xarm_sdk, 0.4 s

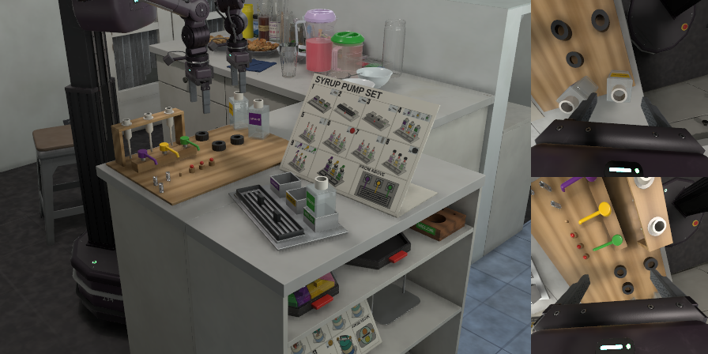R 434 -241 167, 0 0 -100, -68 74 0, 110. L 471 -4 156, 1 0 -100, -61 79 0, 80. Base. Camera 1204 -1899 783, -29 85 -43, 95 31 -1
right.set_servo_cartesian([434.4, -241.1, 167.4, 180.0, -0.1, -137.4])
right.set_gripper_position(850)
left.set_servo_cartesian([471.1, -3.9, 156.4, -179.9, 0.3, -142.5])
left.set_gripper_position(619)
base.move(0.0, 0.0, 0.0)

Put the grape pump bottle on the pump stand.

right.set_servo_cartesian([434.2, -241.4, 167.5, 180.0, -0.1, -137.4])
left.set_servo_cartesian([469.6, -4.3, 110.0, -180.0, 0.3, -142.0])
base.move(-0.1, -0.1, 0.0)
